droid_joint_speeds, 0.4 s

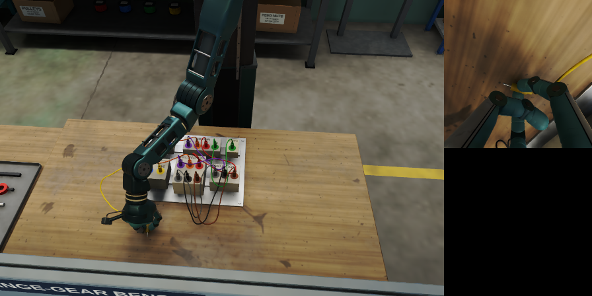R joints 40 23 59 25 -50 139, 475 -281 861, -1 0 -100, -99 16 1, 19, tips 0 29 105, 7 4 148, -14 8 153. Torso joints 825. Base. Camera 988 -69 1866, -63 3 -77, 5 100 0

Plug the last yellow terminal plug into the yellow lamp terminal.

[0.00, 0.02, -0.07, 0.02, 0.04, -0.03, 0.97, 0.000, 0.000, 0.000, 0.000, 0.000, 0.000, 0.000, 0.000, 0.000, 0.000, 0.000, 0.000, 0.000]
